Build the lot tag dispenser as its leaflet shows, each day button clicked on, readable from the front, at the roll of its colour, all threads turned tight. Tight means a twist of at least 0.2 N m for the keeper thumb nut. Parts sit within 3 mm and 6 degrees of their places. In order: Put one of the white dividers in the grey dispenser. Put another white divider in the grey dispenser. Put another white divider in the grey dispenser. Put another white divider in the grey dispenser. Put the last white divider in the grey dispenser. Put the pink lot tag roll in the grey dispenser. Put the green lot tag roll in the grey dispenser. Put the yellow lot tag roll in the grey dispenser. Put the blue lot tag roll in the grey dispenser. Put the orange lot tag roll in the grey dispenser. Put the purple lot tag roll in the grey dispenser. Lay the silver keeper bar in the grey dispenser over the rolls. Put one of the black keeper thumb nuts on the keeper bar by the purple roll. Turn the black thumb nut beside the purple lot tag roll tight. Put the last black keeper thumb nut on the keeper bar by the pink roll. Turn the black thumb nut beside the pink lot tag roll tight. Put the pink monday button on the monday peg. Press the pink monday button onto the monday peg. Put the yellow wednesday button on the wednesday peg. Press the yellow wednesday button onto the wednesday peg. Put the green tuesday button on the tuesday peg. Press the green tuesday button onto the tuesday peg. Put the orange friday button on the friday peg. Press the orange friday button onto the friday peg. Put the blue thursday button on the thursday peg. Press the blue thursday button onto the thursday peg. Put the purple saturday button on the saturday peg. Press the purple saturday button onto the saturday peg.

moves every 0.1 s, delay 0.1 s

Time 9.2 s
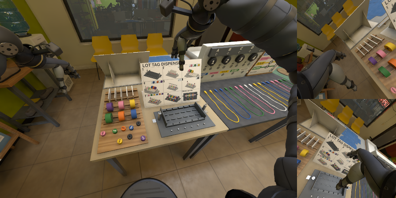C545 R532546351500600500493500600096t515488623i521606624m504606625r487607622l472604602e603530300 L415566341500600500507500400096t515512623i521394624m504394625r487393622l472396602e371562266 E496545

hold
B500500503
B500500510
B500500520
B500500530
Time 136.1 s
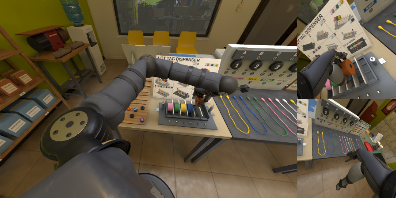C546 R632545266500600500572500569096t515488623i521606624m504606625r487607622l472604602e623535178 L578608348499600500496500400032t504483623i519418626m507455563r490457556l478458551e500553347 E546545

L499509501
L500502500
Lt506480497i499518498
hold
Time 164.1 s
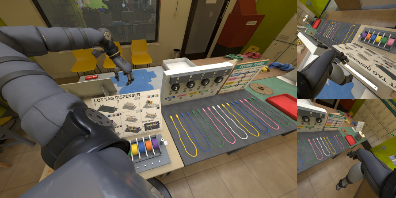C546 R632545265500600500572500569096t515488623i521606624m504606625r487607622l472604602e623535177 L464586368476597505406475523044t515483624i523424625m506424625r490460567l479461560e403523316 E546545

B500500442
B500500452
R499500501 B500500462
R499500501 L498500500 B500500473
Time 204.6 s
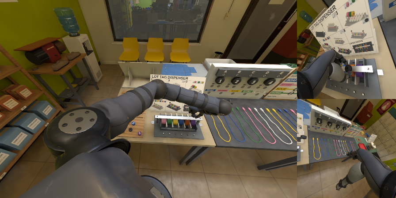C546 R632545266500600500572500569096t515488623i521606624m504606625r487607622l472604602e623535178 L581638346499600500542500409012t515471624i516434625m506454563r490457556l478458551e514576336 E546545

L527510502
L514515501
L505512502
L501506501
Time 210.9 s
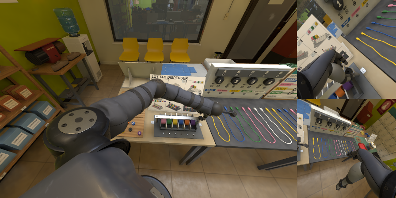C546 R632545266500600500572500569096t515488623i521606624m504606625r487607622l472604602e623535179 L593646350501600500474500404025t521483625i515430626m506456574r490460566l479461559e510575339 E546545

L486500503500498500500t491491499e493497506
L490500488500498500500t496490498e496498503
L494501476t502498500
L497499475500499501500
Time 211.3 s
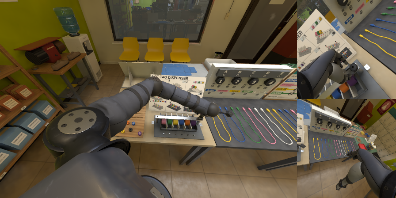C546 R632545266500600500572500569096t515488623i521606624m504606625r487607622l472604602e623535178 L589646348501600500476500403017t511475624i515430625m506456574r490460566l479461559e506574341 E546545

L504500484500499501500t504502501
L511500496500498500500
L516500500
L520500496499499500500i501503500
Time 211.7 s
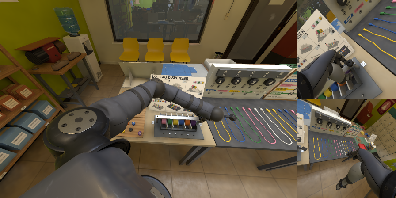C546 R632545266500600500572500569096t515488623i521606624m504606625r487607622l472604602e624535178 L591646344500600501479501402020t515476624i514426626m506456574r490460566l479461559e510575339 E546545

L520500491i502506500
L517500489500499500500i502508499
L511500500i502511499
L507499515500499499500i501508499
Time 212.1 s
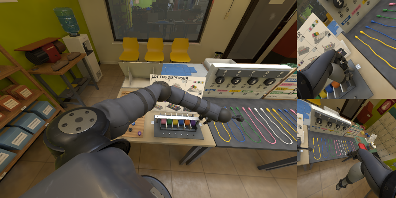C546 R632545266500600500572500569096t515488623i521606624m504606625r487607622l472604602e623535178 L597647341500600500481500402019t515477624i515429625m506456574r490460566l479461559e515576335 E546545

L504499525500498499500i499500500
L502500525i499497500
L496500514500499500500e497496504
L490500502500498500500
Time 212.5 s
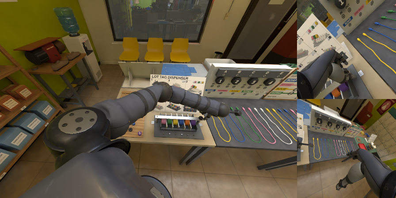C546 R632545266500600500572500569096t515488623i521606624m504606625r487607622l472604602e623535178 L599646350500600500483500402019t516477625i515431625m506456574r490460566l479461559e517576333 E546545

L484500499
L480500501500498500500t496501500
L479500507t492500499
L481501510501498501500t490496499
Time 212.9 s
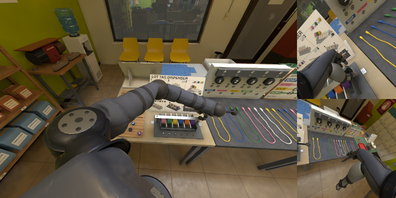C546 R632545266500600500572500569096t515488623i521606624m504606625r487607622l472604602e623535179 L593646350501600500485500401024t522482625i515430625m506456574r490460566l479461559e512576338 E546545

L486500502t491492498
L492500487500498500500t496491498
L498500475t501498500
L501500474500499500500t503500501
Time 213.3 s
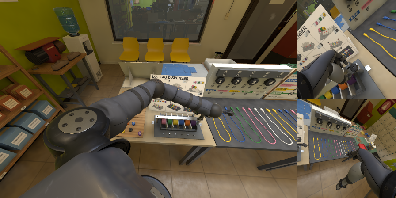C546 R632545266500600500572500569096t515488623i521606624m504606625r487607622l472604602e623535178 L588647347501600500488500401018t511475623i515430625m506456574r490460566l479461559e509576339 E546545

L505500485500499500500t503502501e511499494
L510500498500498500500
L516500502
L520500499499499500500t501500500i501503500
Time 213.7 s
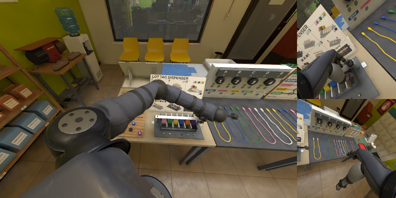C546 R632545266500600500572500569096t515488623i521606624m504606625r487607622l472604602e624535178 L591646343500600501491501400021t514477624i514426625m506456574r490460566l479461559e512576337 E546545

L520500493
L517500491500499500500i502508499
L512499501i502510499
L506499515500499500500i501509499
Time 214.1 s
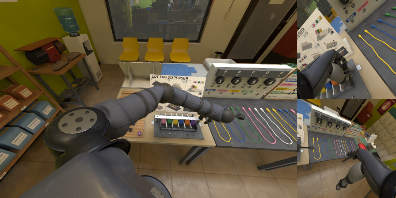C546 R632545266500600500572500569096t515488623i521606624m504606625r487607622l472604602e623535178 L597646342500600500492500400020t515477624i515428625m506456574r490460566l479461559e518577332 E546545

L501500525500498499500i500501500
L499501525i499498500
L494500514500499500500
L490499501500498500500
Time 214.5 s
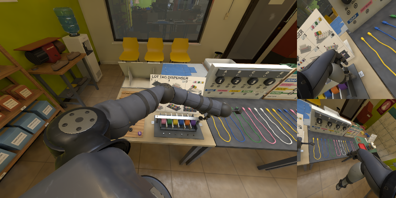C546 R632545266500600500572500569096t515488623i521606624m504606625r487607622l472604602e623535178 L598646351500600500494500400019t516477624i515431625m506456574r490460566l479461559e519577331 E546545

L484499497i500499500
L481500499500498500500t495500500
L484500502t492499500e490497509
L490501504t490496499
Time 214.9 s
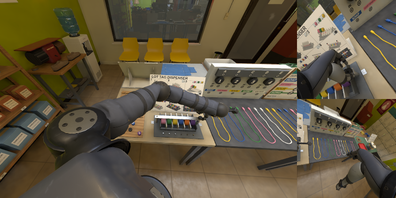C546 R632545266500600500572500569096t515488623i521606624m504606625r487607622l472604602e623535179 L593646350501600500497500400024t521482625i515430625m506456574r490460566l479461559e514577336 E546545

L495500504t491492499
Lt494490498
L500500502t498490498
Lt500490498
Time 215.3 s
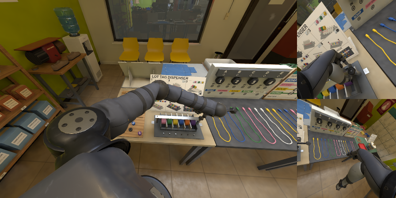C546 R632545266500600500572500569096t515488623i521606624m504606625r487607622l472604602e623535178 L592646350501600500497500400023t510481625i515430625m506456574r490460566l479461559e513576337 E546545

Lt503491499
Lt504491499
L496499505t505491499
L491499507501499500500t506490499
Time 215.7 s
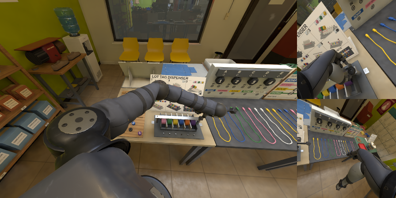C546 R632545266500600500572500569096t515488623i521606624m504606625r487607622l472604602e623535179 L591646350501600500497500400021t510479624i515430625m506456574r490460566l479461559e513576337 E546545

L491499499501498500500
L495500486500498500500t505492499
L499500476
L502500475500498500500t501503501
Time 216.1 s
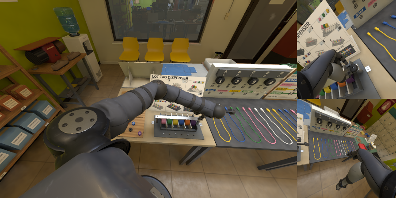C546 R632545266500600500572500569096t515488623i521606624m504606625r487607622l472604602e623535178 L589646347501600500499500400012t516469623i515430625m506456574r490460566l479461559e511576337 E546545

L506500485t499507501
L510500498500498501500
L516500503
L521500501500499499500t499502500i501503500
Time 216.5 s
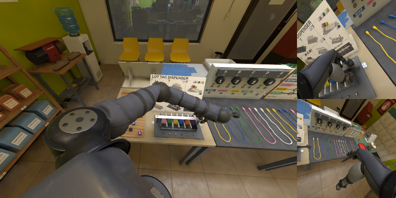C546 R632545266500600500572500569096t515488623i521606624m504606625r487607622l472604602e624535178 L591646343500600501502501400019t516475624i514427625m506456574r490460566l479461559e515578335 E546545

L521500496
L518500493500500500500i502508500
L511500501499499500500i502510499e511496491
L504499514i501509499
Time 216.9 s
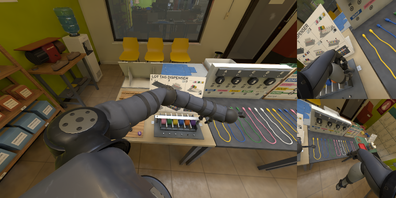C546 R632545266500600500572500569096t515488623i521606624m504606625r487607622l472604602e623535178 L598647342500600500504500400019t515476624i515428626m506456574r490460566l479461559e520578329 E546545

L499498525500498500500i500501500
L496500526i499498500
L493500515500499499500i499497500
L490500501501498499500
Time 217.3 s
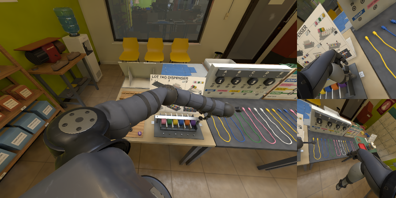C546 R632545266500600500572500569096t515488623i521606624m504606625r487607622l472604602e623535178 L598647351500600500506500400019t515477624i515431625m506456574r490460566l479461559e522577329 E546545

L485500495501498500500
L481500497t496500500
L479501502500498501500t493499500
L480501506t491495499
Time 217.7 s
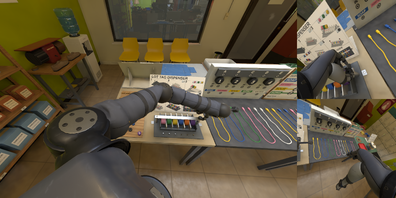C546 R632546266500600500572500569096t515488623i521606624m504606625r487607622l472604602e622535179 L592646350501600500508500400025t520482625i515430625m506456574r490460566l479461559e516577334 E546545

R498499502 L486501499500498500500t492491499
L495500486500498500500t496491499
R501500500 L502500476t501498500
L506500474500499501500t503501500e511500492
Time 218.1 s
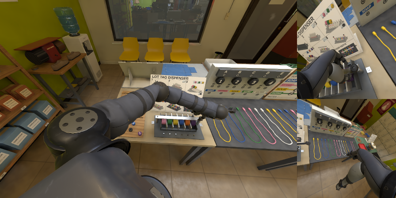C546 R632545266500600500572500569096t515488623i521606624m504606625r487607622l472604602e623535178 L588647346501600500511500401017t511475624i515430625m506456574r490460566l479461559e514578335 E546545

L508500485
L511499500500498500500
L515499506
L520499504500499499500
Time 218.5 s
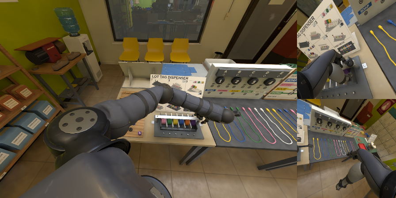C546 R632544266500600500572500569096t515488623i521606624m504606625r487607622l472604602e623535179 L592646343500600500514500401020t514476624i514426626m506456574r490460566l479461559e518578333 E546545

L521500499i502505500
L519500495500499500500i502508499
L511500502i502509499
L502500515500499500500i501507499
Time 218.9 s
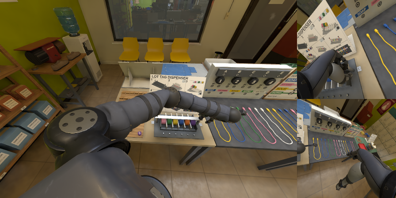C546 R632545266500600500572500569096t515488623i521606624m504606625r487607622l472604602e623535178 L599646343500600500516500401019t514476624i515429625m506456574r490460566l479461559e523578326 E546545

L495500525500498499500i500501500
L493500525i499498500
L492500514500499500500
L490499500500498500500
